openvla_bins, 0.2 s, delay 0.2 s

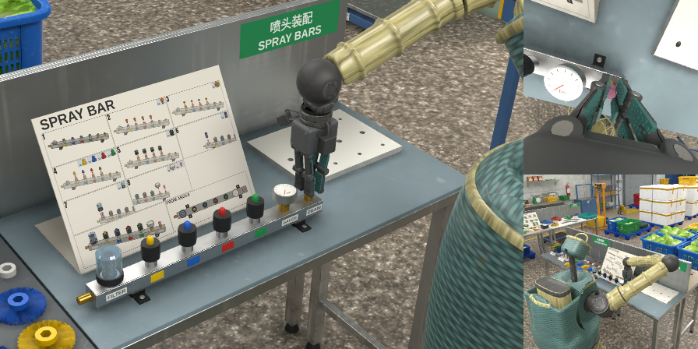R 98 17 1785, -5 84 54, 78 -30 54, 13. Base. Camera 1050, 4 -84 -54

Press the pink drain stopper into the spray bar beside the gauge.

128 128 128 128 128 128 66 128 128 128
